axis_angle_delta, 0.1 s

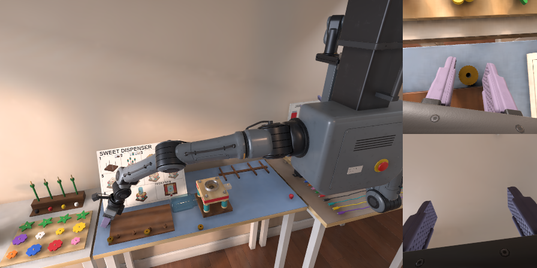R 513 -245 413, 95 6 31, 10 87 -49, 94. L 304 883 23, 10 49 -87, 98 -20 0, 37. Base. Camera -555 608 845, 88 -19 -44, -22 -98 -2

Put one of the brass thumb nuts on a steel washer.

right position: 0.0 0.0 0.0
left position: 0.0 0.2 -0.3; rotation: 0.54 -0.19 -0.82 0.1
base: 0.0 0.0 0.0
